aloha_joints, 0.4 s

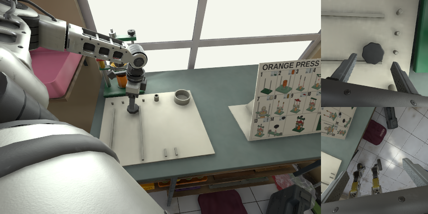R joints 124 33 -109 73 -63 99 -143, 505 -211 407, 0 0 -100, 0 -100 0, 110. L joints 97 74 -125 100 82 -71 -24, 364 438 82, -10 14 -98, 79 61 0, 70. Torso joints 469. Base. Head 41 48. Camera 99 52 540, 50 44 -74, 66 -75 0
[1.695, 1.291, -2.178, 1.747, 1.433, -1.242, -0.421, 0.64, 2.164, 0.579, -1.901, 1.279, -1.106, 1.722, -2.488, 1.00, 0.469, 0.000, 0.000, 0.000, 0.722, 0.837]

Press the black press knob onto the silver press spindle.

[1.689, 1.291, -2.179, 1.751, 1.430, -1.238, -0.407, 0.64, 2.164, 0.579, -1.901, 1.279, -1.106, 1.722, -2.488, 1.00, 0.469, 0.000, 0.000, 0.000, 0.721, 0.837]
